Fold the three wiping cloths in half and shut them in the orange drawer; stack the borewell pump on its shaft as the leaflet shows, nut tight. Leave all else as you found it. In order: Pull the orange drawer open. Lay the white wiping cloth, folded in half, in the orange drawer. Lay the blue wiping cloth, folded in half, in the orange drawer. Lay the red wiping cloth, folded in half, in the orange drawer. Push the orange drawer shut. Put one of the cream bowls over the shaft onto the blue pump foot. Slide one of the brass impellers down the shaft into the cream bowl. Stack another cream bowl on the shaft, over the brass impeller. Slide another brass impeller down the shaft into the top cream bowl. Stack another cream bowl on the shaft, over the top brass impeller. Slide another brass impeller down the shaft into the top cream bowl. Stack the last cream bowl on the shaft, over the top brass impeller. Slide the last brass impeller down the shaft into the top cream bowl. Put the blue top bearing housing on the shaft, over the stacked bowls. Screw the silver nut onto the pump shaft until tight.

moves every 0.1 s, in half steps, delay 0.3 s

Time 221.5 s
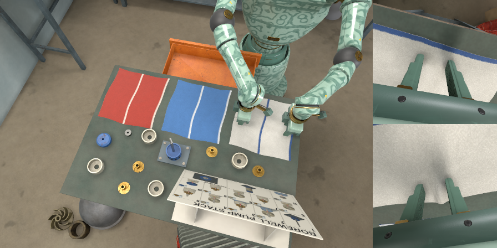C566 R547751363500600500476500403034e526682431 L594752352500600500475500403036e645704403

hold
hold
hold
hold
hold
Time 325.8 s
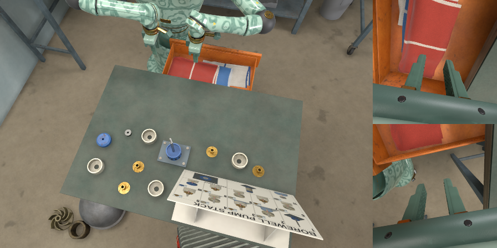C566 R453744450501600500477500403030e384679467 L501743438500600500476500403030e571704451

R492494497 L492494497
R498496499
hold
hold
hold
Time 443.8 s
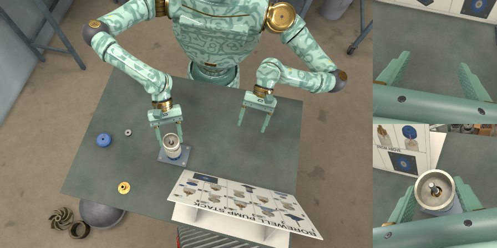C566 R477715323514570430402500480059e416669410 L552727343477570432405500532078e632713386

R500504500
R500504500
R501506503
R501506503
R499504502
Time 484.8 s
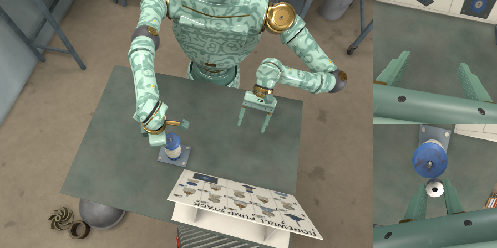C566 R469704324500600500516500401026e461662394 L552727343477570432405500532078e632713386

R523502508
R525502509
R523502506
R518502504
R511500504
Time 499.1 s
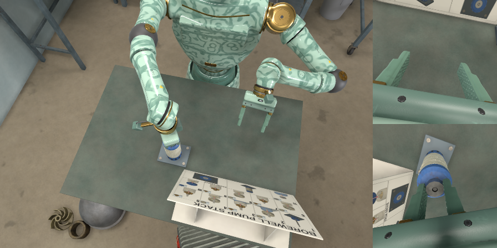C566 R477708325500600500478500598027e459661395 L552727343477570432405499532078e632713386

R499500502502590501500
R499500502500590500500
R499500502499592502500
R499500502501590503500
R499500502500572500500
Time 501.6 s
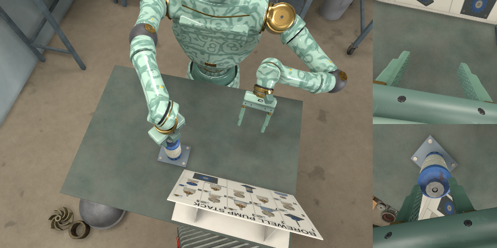C566 R476708325500600500567500575044e459661395 L552727343477570432405499532078e632713386

R499496502501404498500
R500498500501402498500
R500500500498402499500
R499500502498402499500
R499498502500402500500
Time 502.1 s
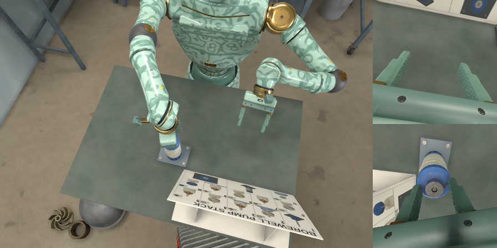C566 R476708325500600500480500598044e459661395 L552727343477570432405500532078e632713386

R500498500500402500500
R500500500501404498500
R499500502501404498500
R499498502499402497500
R502498501499402497500
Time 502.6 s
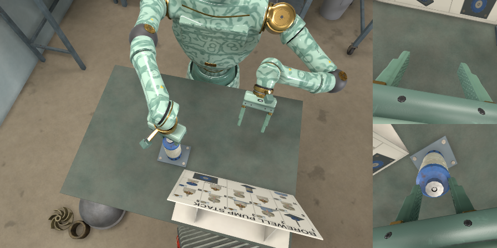C566 R476708325499600500409499541044e459661395 L552727343477570432405499532078e632713386

R502498501498402499500
R499498502500402500500
R499498502500402500500
R500500500501402498500
R500498500501402498500
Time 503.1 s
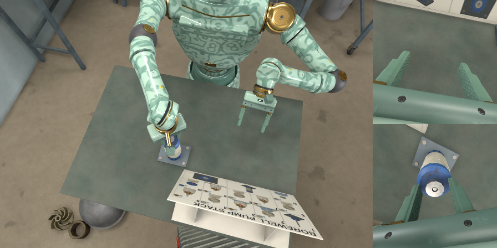C566 R477709325500600500412500452044e459661395 L552727343477570432405499532078e632713386

R499498502498404499500
R501498503498404499500
R499498502501402498500
R499500502501406498500
R500500500500424500500
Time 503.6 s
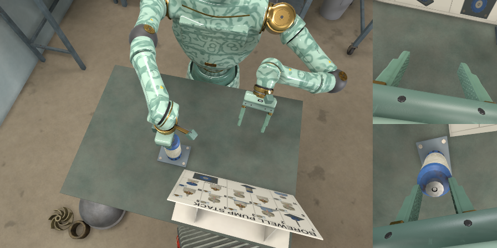C566 R476708325500600500487500401044e459661395 L552727343477570432405499532078e632713386

R499498502500446500500
R501498503500470500500
hold
hold
R500500500500502500460
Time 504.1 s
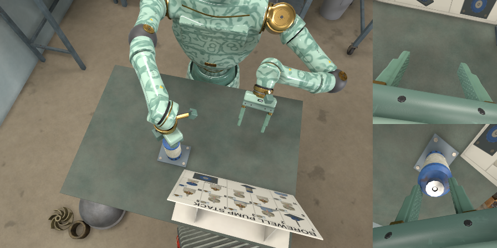C566 R476708325500600500560500420044e459661395 L552727343477570432405499532078e632713386

R499500502500500500460
R499500502500500500460
hold
hold
hold
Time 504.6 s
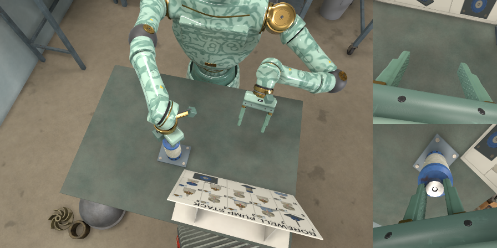C566 R476708325500600500563500423027e459661395 L552727343477570432405499532078e632713386

R499498502500520500500
R499498502500542500500
R499498502500564500500
R499498502500582500500
R499498502499590502500
R499498502501590503500
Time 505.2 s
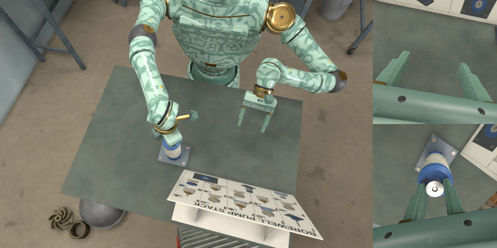C566 R476708325500600500545500411027e459661395 L552727343477570432405499532078e632713386

R499498502502592501500
R499498502500592500500
R499498502499590502500
R499500502501590503500
R499500502499590502500
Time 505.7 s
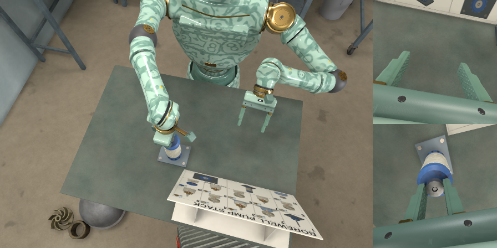C566 R476709325500600500461500408027e459661395 L552727343477570432405499532078e632713386

R499500502499590502500
R499500502500592500500
R499500502502590501500
R499500502501590503500
R499500502499592502500e504492501
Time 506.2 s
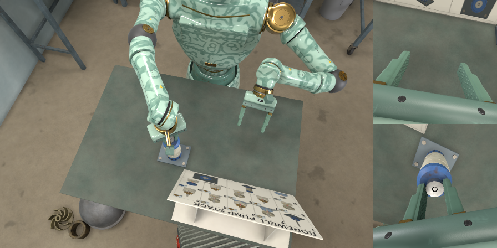C566 R477709325500600500404500470027e458661395 L552727343477570432405499532078e632713386

R499500502499590502500 Le498502499
R499500502499590502500
R499500502502592501500
R499500502502590501500
R499500502501590503500
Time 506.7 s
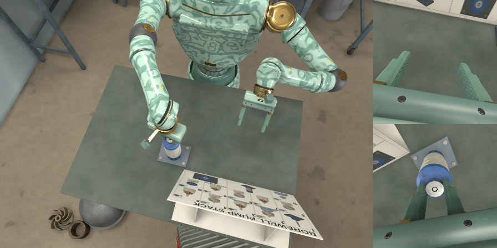C566 R477709325500600499416500554027e459661395 L552727343477570432405499532078e632713386

R499500502501592503500
R499500502501592503500
R499500502499590502500
R499500502500590500500
R499500502502590501500
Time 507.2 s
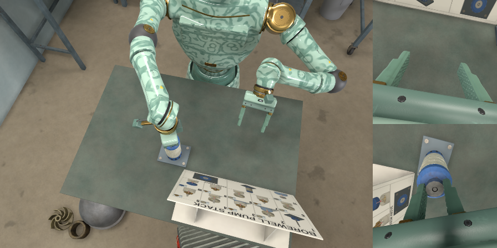C566 R477709325500600500487500599027e459661395 L552727343477570432405499532078e632714386

R499500502502592501500
R499500502500590500500e501492503
R499500502500590500500
R499500502501588503500
R499500502501572503500
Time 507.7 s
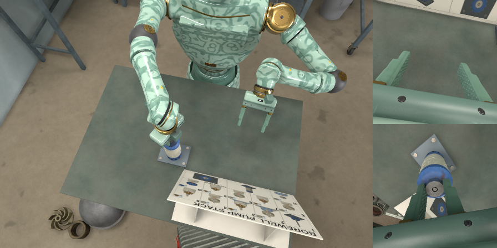C566 R477709325500600500568500574027e459661395 L552727343477570432405499532078e632714386

R499500502500552500500
R499500502500528500500
hold
hold
R499498502500500500517
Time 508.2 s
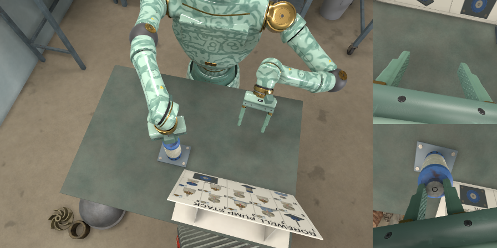C566 R477709325500600500599500517027e460660395 L552727343477570432405500532078e632713387

hold
hold
hold
R499500502500496500500
R499500502500478500500
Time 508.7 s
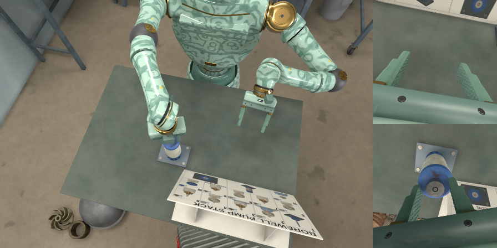C566 R476709325500600500599500516044e460660395 L552727343477570432405500532078e632713387

R499498502500458500500
R501498503500432500500
R502498501499412497500
R500498500499406497500
R499498502500402500500
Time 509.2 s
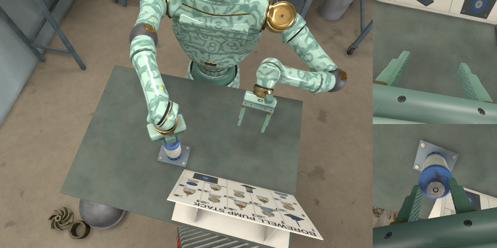C566 R476709325500600500592500539044e460660395 L552727343477570432405500532078e632713387

R499498502500404500500
R500498500500404500500
R500500500500402500500
R501500503499404497500
R501498503499404497500
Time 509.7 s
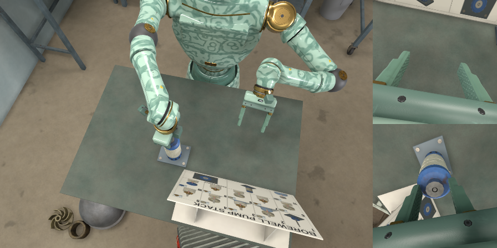C566 R476709325500600500526500597044e459660395 L552727343477570432405499532078e632713387

R499496502500402500500
R500498500500402500500
R500500500500402500500
R499500502499402497500
R499498502499404497500
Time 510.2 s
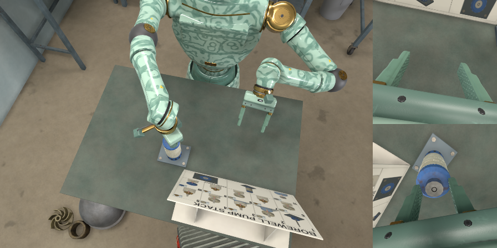C566 R476709325500600500438500578044e459661395 L552727343477570432405500532078e632713387

R500498500500404500500
R502498501500404500500
R502498501501402498500
R499498502499402497500
R499500502499402497500
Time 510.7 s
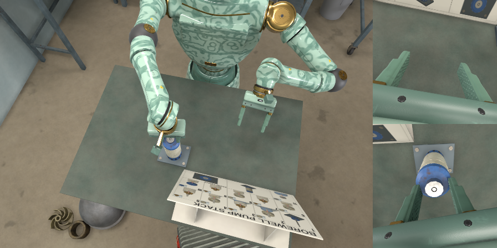C566 R476709325499600500400500496044e459661395 L552727343477570432405500532078e632713387

R499498502500404500500
R500498500500404500500
R500498500499402497500
R499500502499402497500
R499498502500404500500
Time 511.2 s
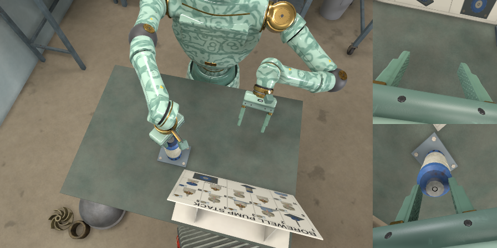C566 R476709325500600500444500417044e459661395 L552727343477570432405499532078e632713387

R499498502500404500500
R501500503500406500500
R499500502501422498500
R500498500501446498500
R502498501500472500500
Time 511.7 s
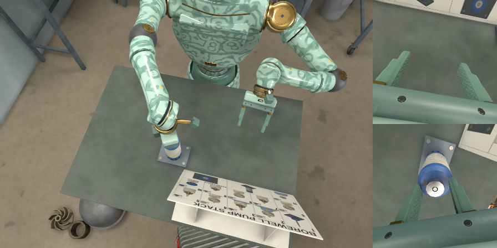C566 R476709325500600500533500406044e459661395 L552727343477570432405499532078e632713387

hold
hold
R499498502500500500460
R499500502500500500460
R499500502500500500460
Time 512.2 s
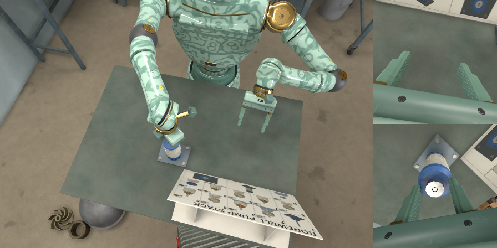C566 R477709325500600500563500422044e459661395 L552727343477570432405499532078e632713387

hold
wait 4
R499500502500520500500
R499500502500542500500
R499500502500564500500
R499500502499582502500
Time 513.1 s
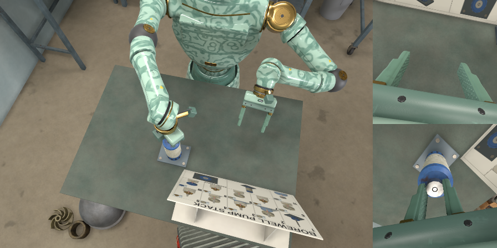C566 R477709325500600500563500422025e459661395 L552727343477570432405499532078e632713387

R499500502499590502500
R499500502500592500500
R499500502502592501500
R499500502501592503500
R499500502501592503500
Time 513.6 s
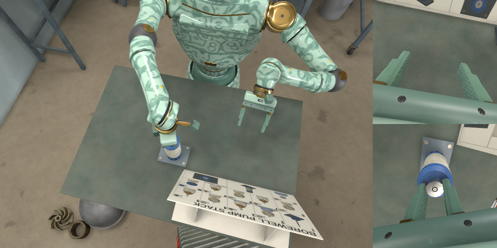C566 R477709325500600500505500400025e459661395 L552727343477570432405499532078e632713387

R499500502499592502500
R499500502499590502500
R499500502499590502500
R499500502501590503500
R499500502501590503500
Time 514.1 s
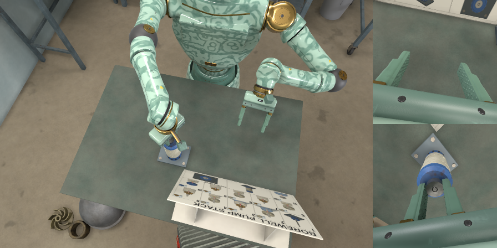C566 R477709325500600500426500433026e459661395 L552727343477570432405499532078e632713387

R499500502499592502500
R499500502499592502500
R499500502501590503500
R499500502501590503500
R499500502501590503500
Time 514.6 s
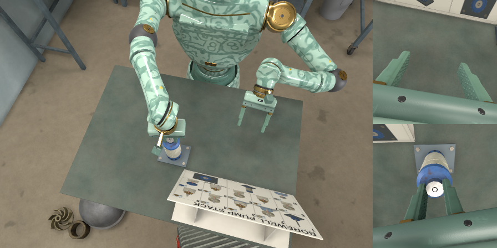C566 R477709325500600500401500513025e459661395 L552727343477570432405499532078e632713387

R499500502501590503500
R499500502501590503500
R499500502501592503500
R499500502502592501500e505494504
R499500502502590501500
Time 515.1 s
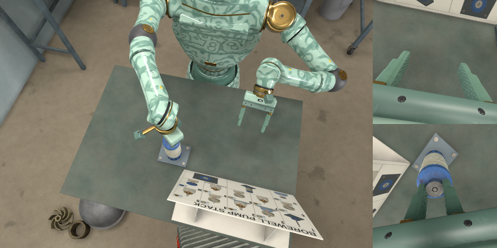C566 R476709325500600500446500584025e459661395 L552727343477570432405500532078e632713387

R499500502501590503500
R499500502501592503500
R499500502502592501500
R499500502500590500500
R499500502499590502500
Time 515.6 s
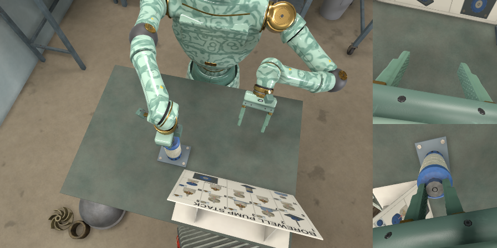C566 R477709325500600500530500595025e460660395 L552727343477570432405500532078e632713387

R499500502501590503500
R499500502502572501500
R499500502500550500500
R499500502500526500500
hold
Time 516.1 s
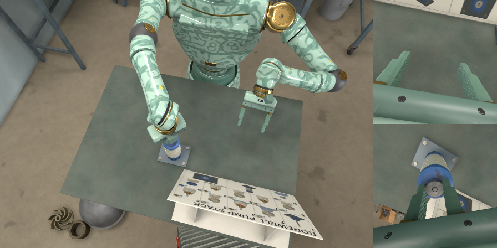C566 R477709325500600500592500539025e460660395 L552727343477570432405500532078e632713387

hold
R499500502500500500519
hold
hold
hold
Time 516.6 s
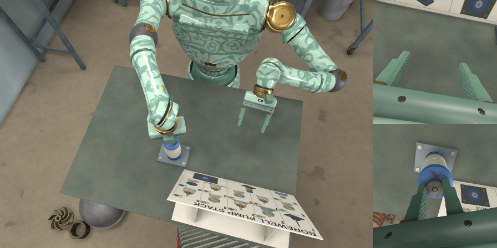C566 R477709325500600500599500516025e459660395 L552727343477570432405499532078e632713387

R500498500500496500500
R499498502500480500500
R501498503500458500500
R500498500500432500500
R500498500498412499500
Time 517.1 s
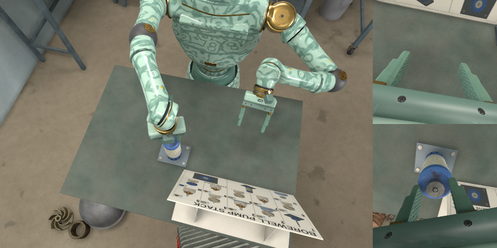C566 R476709325500600500599500517044e459660395 L552727343477570432405499532078e632713387

R501498503498404499500
R499498502500402500500
R499498502501402498500
R502500501501402498500
R500498500500402500500
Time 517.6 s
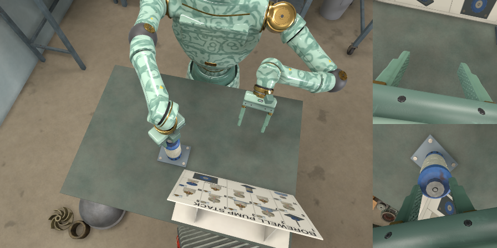C566 R476709325500600500567500575044e459660395 L552727343477570432405499532078e632713387

R499498502498402499500
R501498503499404497500
R499498502500404500500
R500500500500402500500
R500500500500402500500
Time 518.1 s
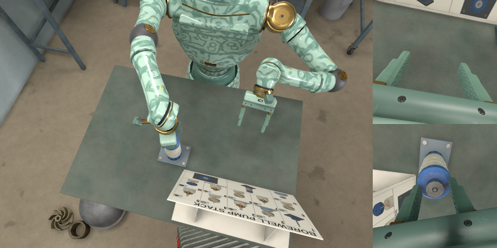C566 R476709325500600500479500598044e459661395 L552727343477570432405499532078e632713387

R499498502499404497500
R499498502499402497500
R500498500500404500500
R502498501500404500500
R502498501501402498500
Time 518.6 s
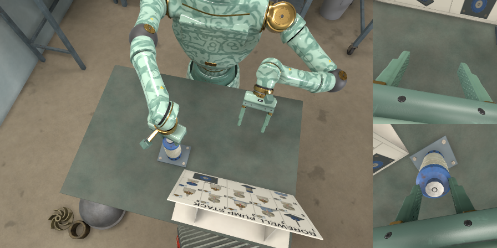C566 R476709325500600500409500541044e459661395 L552727343477570432405499532078e632713387

R499498502499402497500
R499500502498402499500
R499498502500404500500
R500498500501404498500
R500500500501402498500
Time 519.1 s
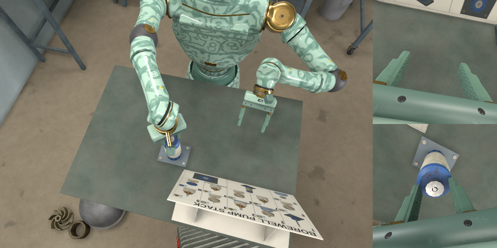C566 R476709325500600500413500451044e459661395 L552727343477570432405499532078e632713387

R499500502500402500500
R501498503498402499500
R501498503499402497500
R499498502501408498500
R500500500500424500500
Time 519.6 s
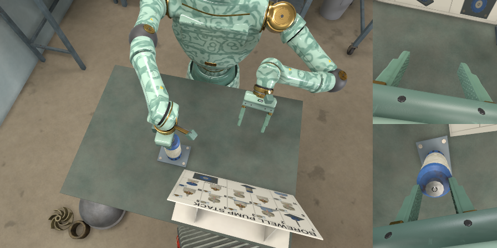C566 R476709325500600500487500401044e459661395 L552727343477570432405500532078e632713387

R500498500500444500500
R499498502500470500500
hold
hold
R499498502500502500460
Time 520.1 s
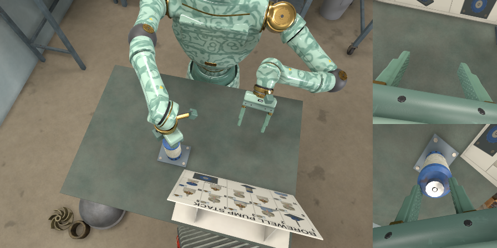C566 R476709325500600500560500420044e459661395 L552727343477570432405499532078e632713387

R499498502500500500460
R502498501500500500460
hold
hold
hold
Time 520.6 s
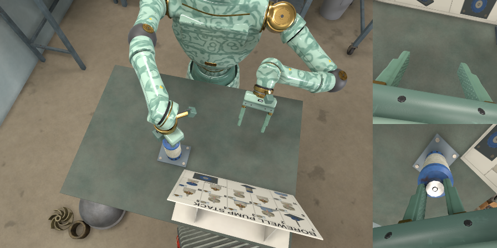C566 R476709325500600500563500423027e459661395 L552727343477570432405499532078e632713387

R499498502500520500500
R499498502500542500500
R499498502500564500500
R499498502502582501500
R499500502502588501500
